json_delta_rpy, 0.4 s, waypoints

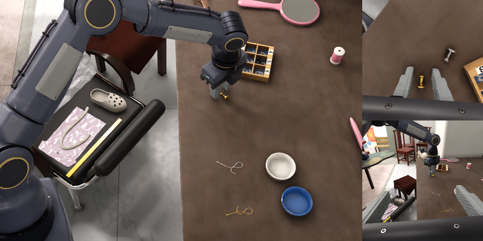R 423 -31 238, 12 97 -20, 99 -11 8, 110. L 547 451 18, 0 -1 -100, 81 59 -1, 30. Camera 347 -272 1108, 7 50 -86, 99 -10 2

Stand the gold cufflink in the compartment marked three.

{"right": {"position": {"x": 0.1, "y": 0.0, "z": 0.0}, "rotation": {"roll": 0.0, "pitch": -0.1, "yaw": 0.0}}, "left": {"position": {"x": -0.1, "y": 0.5, "z": -4.4}, "rotation": {"roll": 0.3, "pitch": 0.0, "yaw": 0.3}}}
